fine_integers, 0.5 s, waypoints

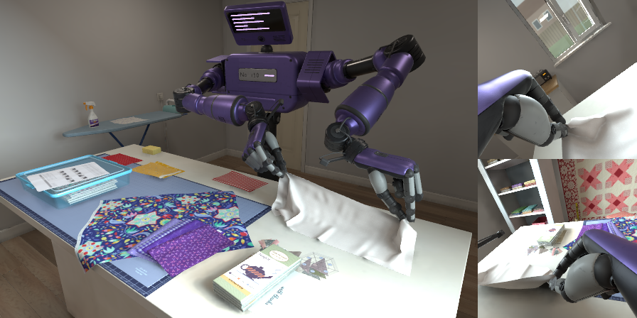R 673 496 138, 1 74 -67, 100 -1 1, 0, tips 27 82 214, 28 106 217, 12 79 110, -17 75 98, -39 73 89. L 665 946 87, 2 43 -90, -3 -90 -43, 0, tips 25 -68 218, 30 -91 220, 11 -79 110, -18 -75 98, -39 -73 89. Camera 1711 1101 591, -74 -59 -32, -62 79 -2
67317,49649,13778,-17352,-17228,-7829,0,2735,8246,21394,2819,10593,21692,1153,7866,10969,-1732,7531,9782,-3889,7314,8909,66466,94616,8678,-26991,518,-130,0,2523,-6752,21846,2967,-9062,22007,1097,-7870,10994,-1770,-7472,9778,-3854,-7297,8881

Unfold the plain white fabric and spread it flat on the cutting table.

62345,47304,7967,-18239,-18225,-6556,14,2957,10048,20592,3100,8673,21049,1150,7871,10963,-1754,7568,9727,-3794,7277,8908,61468,92363,4939,-27077,488,92,0,2935,-10113,20573,3501,-5761,20587,1098,-7844,11006,-1814,-7527,9732,-3767,-7288,8881
